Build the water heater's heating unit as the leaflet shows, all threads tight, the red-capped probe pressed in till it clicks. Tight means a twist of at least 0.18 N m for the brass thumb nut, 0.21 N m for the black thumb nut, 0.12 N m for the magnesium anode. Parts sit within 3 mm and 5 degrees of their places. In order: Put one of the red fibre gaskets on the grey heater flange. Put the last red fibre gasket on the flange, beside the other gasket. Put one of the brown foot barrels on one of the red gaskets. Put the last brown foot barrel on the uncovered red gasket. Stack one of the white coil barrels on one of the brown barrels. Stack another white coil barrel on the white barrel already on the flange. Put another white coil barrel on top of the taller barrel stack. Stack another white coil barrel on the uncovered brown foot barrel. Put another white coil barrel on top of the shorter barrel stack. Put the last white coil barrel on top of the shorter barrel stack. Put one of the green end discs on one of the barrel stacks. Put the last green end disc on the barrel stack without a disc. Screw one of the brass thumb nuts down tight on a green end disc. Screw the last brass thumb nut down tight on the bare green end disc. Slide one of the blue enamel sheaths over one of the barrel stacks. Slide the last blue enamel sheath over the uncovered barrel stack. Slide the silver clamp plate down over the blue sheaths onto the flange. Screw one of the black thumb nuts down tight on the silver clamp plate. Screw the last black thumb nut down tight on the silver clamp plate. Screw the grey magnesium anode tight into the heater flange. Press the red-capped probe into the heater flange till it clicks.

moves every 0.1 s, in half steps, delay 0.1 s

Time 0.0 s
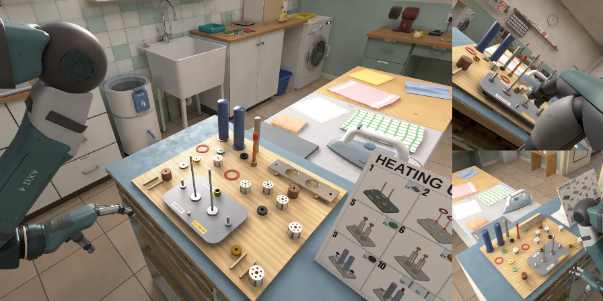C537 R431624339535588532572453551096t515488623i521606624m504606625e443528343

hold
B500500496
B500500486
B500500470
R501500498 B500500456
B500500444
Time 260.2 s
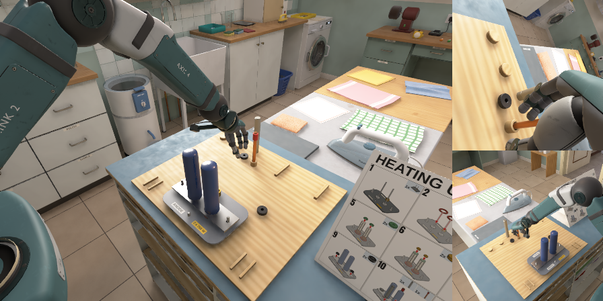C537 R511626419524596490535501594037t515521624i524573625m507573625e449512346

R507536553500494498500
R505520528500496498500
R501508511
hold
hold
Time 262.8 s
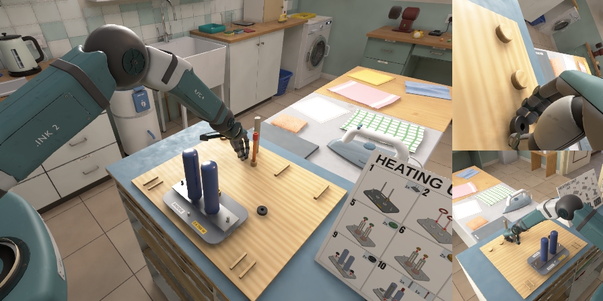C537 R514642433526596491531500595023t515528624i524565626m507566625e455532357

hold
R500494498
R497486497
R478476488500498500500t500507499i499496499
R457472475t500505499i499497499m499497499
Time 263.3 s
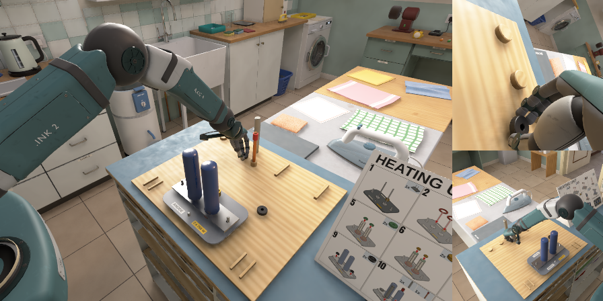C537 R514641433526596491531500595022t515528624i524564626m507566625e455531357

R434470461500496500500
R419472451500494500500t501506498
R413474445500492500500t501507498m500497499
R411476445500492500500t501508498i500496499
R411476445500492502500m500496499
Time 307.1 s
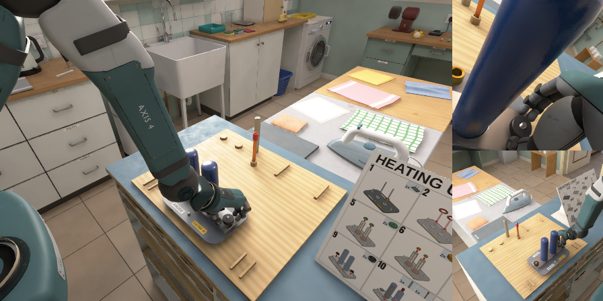C537 R500634355496599510593500538033t516523624i523571625m507571625e452499322

R499500506484472492500t500499500
R498500508476460488500
R499500506473456483500
R497500503481464487500t500504500i500495500m500495500
R497500503489482493500
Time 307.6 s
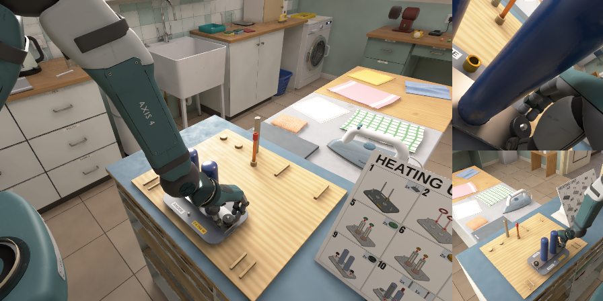C537 R500634355504600495580500559035t515522624i523572625m507572625e452499323

Ri500495500
Rt500499500i500495500m500495500
Ri500495500
Ri500495500m500495500
Ri500495500m500501500
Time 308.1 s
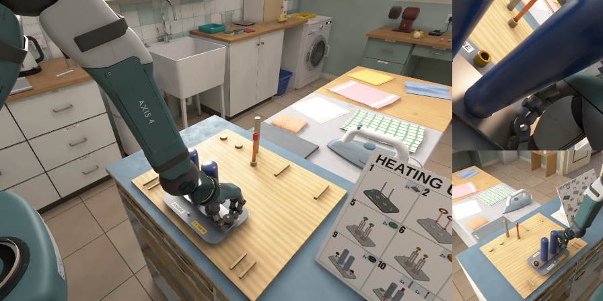C537 R500634356508599491575500566026t515524624i523564626m507565625e451499323

Rt501510498i500496498m500496498
Rt502520495i499491496m499491496
Rt502521494i498490496m499490496
R500498498505508503500t501517495i498491497m499491497
R503498497514524510500t501518495i498490497m500491497
R503498495521536514500
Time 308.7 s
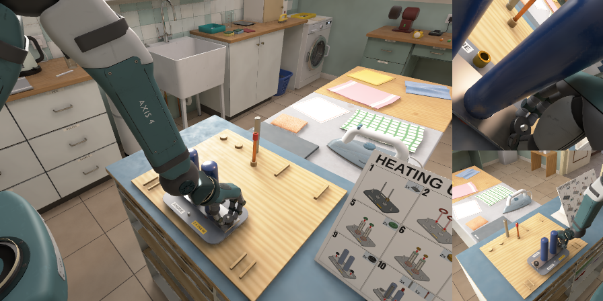C537 R500635356507599492577500564021t516527624i524562625m506563625e451499323

R503500495523540514500t502520494i498489496m500489495
R503500495526540513500t504523493i498488496m499487495
R502500492526540511500t506526491i498488495m499486494
R500500490526540511500i498489496
R500500490527538509500t509526491
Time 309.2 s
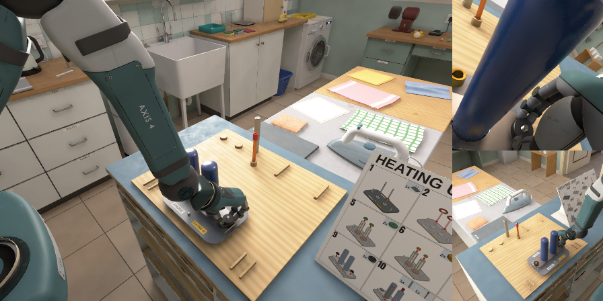C537 R500634356496599512594499535020t510527623i524560625m507564625e453499322

R500502490527536507500t511525492m498484494
R499502489528536505500
R499502489522528503500
R498502491512514501500
R500502492504506501500t513525492m498483493
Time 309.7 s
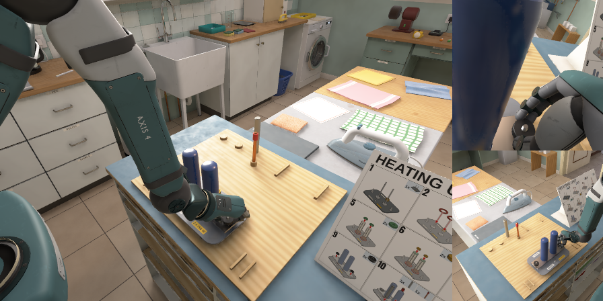C537 R500634356498593536600500506019t509528623i524559625m507565625e455501322

hold
Rt514525491
Rt508513497i499495498m499491497
R500502494t499500500i500501500m501500500
R499502496489490501500t499498500i500502500m500502500
R500502498472470497500t500496500i500504500m500504500
R502502500458452494500t502493500i500510500m499506500
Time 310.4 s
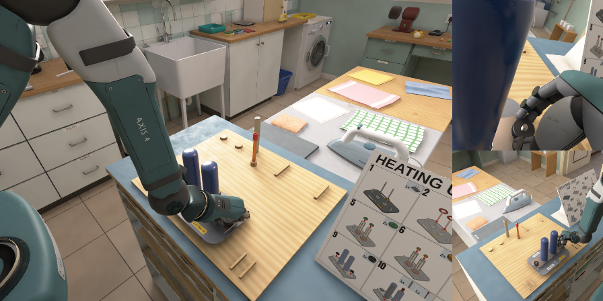C537 R500634356498594535600499507023t509526623i524561625m507567626e455501322

R501500504455440489500t504495501i500511500m499507500
R498498508457436483500t505498501i499509500
R496498509460434478500i499503501m500501500
R496500507470448480500t503506500i500496500m500495500
R499500504484472490500i500496500
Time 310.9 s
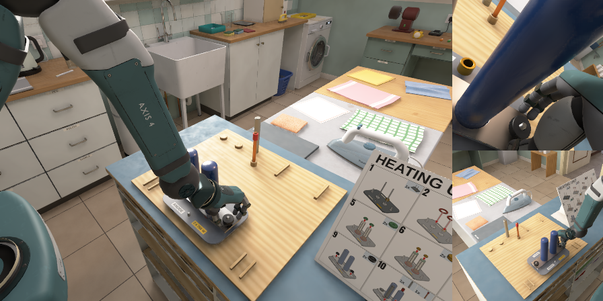C537 R500634355503600497583499556038t514521624i524574625m506574625e452499323

Rt501505500i500494500m500495500
Rt500499500i500495500m500495500
Ri500495500m500495500
Ri500495500m500495500
Ri500495500m500495500
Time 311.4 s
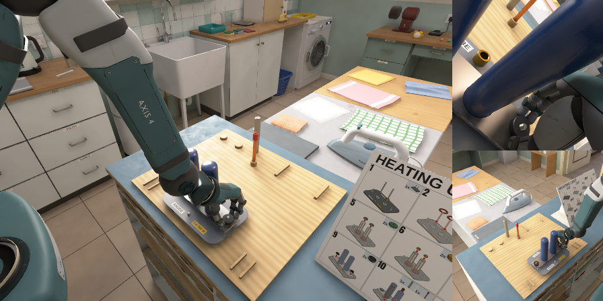C537 R500634355508599491575500566027t515524624i524566625m506566625e451499323

Ri500495500m500495500
Rt501505499i500497499m500497499
Rt502517496i499493497m500493496
Rt503527492i498488495m499489494
R498500500t503528491i497487495m499488494
R498500500505510503500i497486495m499487494
R500500498514524510500t503520494i498489497m500490496
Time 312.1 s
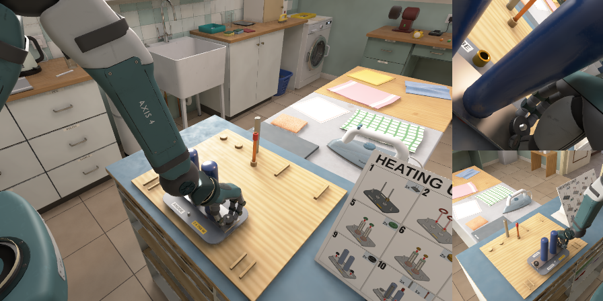C537 R500635356508599491576500565021t514527624i524562625m506562625e451499323

R503498495521536516500t504521494i499488497m500489496
R503500495523540516500t506524493i498487496m500487495
R501500494526540513500t507527491i498486495m499485494
R502500492526540511500t508528491
R500502490526540511500m499485493
